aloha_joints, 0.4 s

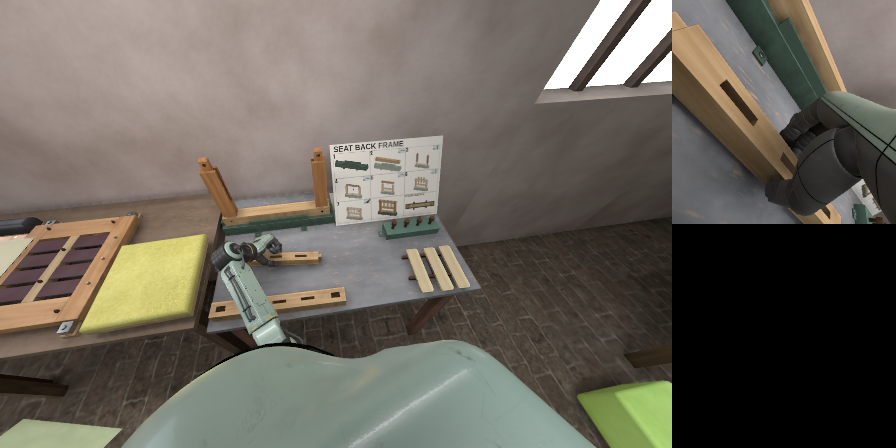R joints 4 17 90 -39 -86 22, 617 -171 42, -26 -33 -91, 78 -63 0, 31, tips 19 31 148, 31 81 150, 8 82 149, -13 48 74. Torso joints 668. Base. Head -40 50. Camera 89 -50 833, 49 -41 -77, -64 -77 0
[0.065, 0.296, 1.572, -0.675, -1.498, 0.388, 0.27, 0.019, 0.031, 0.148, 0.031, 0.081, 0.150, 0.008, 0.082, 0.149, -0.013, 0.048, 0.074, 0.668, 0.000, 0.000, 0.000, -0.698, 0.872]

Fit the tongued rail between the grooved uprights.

[0.115, 0.394, 1.623, -0.627, -1.583, 0.250, 0.15, 0.021, 0.056, 0.140, 0.029, 0.067, 0.146, 0.008, 0.070, 0.145, -0.013, 0.050, 0.069, 0.668, 0.000, 0.000, 0.000, -0.696, 0.872]
